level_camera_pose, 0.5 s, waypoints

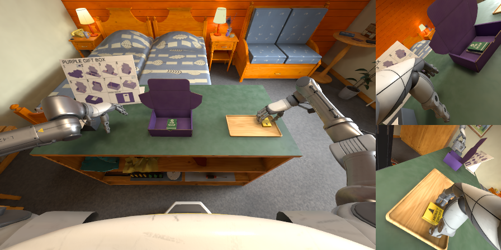R 478 594 472, 0 100 -1, -100 0 -1, 66, tips 12 10 134, 25 92 136, 7 92 136, -11 92 131. L -356 496 389, 2 100 4, -35 5 -93, 104, tips 9 10 133, 25 -113 135, 6 -112 135, -11 -113 131. Base. Head 0 52. Camera 625, 0 80 60, 100 0 0
R620649368500600499400500499066t500500500i500500500m500500500r500500500 L411624347502600504465505407104t500500500i500500500m500500500r500500500 B500500500 E500500

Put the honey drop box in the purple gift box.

R620651368500600500400500501066 L411624347502600505465505406104m500499500
